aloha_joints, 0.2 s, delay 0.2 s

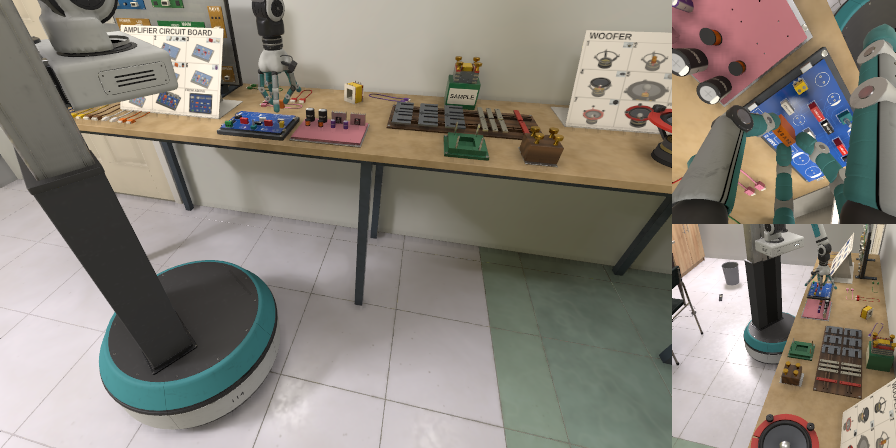R joints -6 34 119 0 27 -118, 510 45 878, 0 0 -100, -56 83 -1, 26, tips 0 -20 146, 105 -34 136, 13 17 147, -12 17 146, -100 -32 140. Torso joints 732. Base. Camera -81 -889 1239, 52 58 -63, 74 -67 -1
[-0.099, 0.588, 2.074, -0.007, 0.474, -2.061, 0.16, 0.000, -0.020, 0.146, 0.105, -0.034, 0.136, 0.013, 0.017, 0.147, -0.012, 0.017, 0.146, -0.100, -0.032, 0.140, 0.732, 0.000, 0.000, 0.000]

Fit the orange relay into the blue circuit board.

[-0.308, 0.537, 2.210, 0.008, 0.393, -1.867, 0.07, 0.000, -0.016, 0.145, 0.106, -0.034, 0.136, 0.010, 0.014, 0.145, -0.009, 0.013, 0.145, -0.105, -0.034, 0.136, 0.732, 0.000, 0.000, 0.000]
